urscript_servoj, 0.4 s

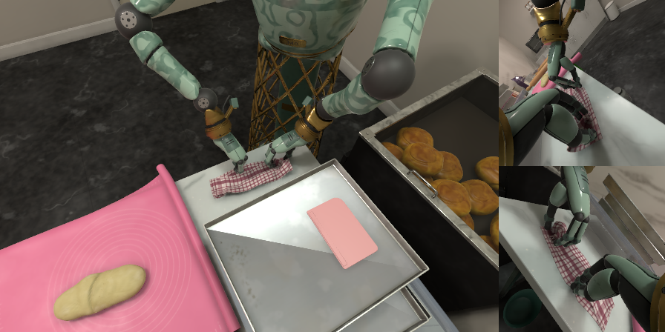R joints 57 40 65 102 7 25 -120, 317 -70 712, 2 2 -100, 57 82 3, 0, tips 12 38 103, 19 39 104, 4 38 104. L joints 80 0 18 112 -17 58 -43, 261 28 715, 3 -3 -100, -66 75 -4, 27, tips 12 -20 104, 18 -59 105, 3 -59 105. Torso joints 693. Camera 682 93 1355, -50 -18 -85, -32 95 -1
servoj([1.0019, 0.7057, 1.1273, 1.7752, 0.1154, 0.4301, -2.0925]) # right
rq_move(255) # right
set_thumb([0.012, 0.038, 0.103]) # right
set_index([0.019, 0.039, 0.104]) # right
set_middle([0.004, 0.038, 0.104]) # right
servoj([1.3921, -0.0051, 0.3110, 1.9587, -0.2915, 1.0164, -0.7560]) # left
rq_move(169) # left
set_thumb([0.012, -0.020, 0.104]) # left
set_index([0.018, -0.059, 0.105]) # left
set_middle([0.003, -0.059, 0.105]) # left
set_torso([0.693])

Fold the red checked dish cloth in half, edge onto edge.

servoj([0.9993, 0.7045, 1.1279, 1.7709, 0.1139, 0.4281, -2.0920]) # right
rq_move(254) # right
set_thumb([0.014, 0.051, 0.098]) # right
set_index([0.016, 0.028, 0.099]) # right
set_middle([0.004, 0.034, 0.102]) # right
servoj([1.3890, 0.0053, 0.3013, 1.9734, -0.3052, 1.0302, -0.7558]) # left
rq_move(128) # left
set_thumb([0.012, -0.013, 0.104]) # left
set_index([0.018, -0.066, 0.105]) # left
set_middle([0.003, -0.067, 0.105]) # left
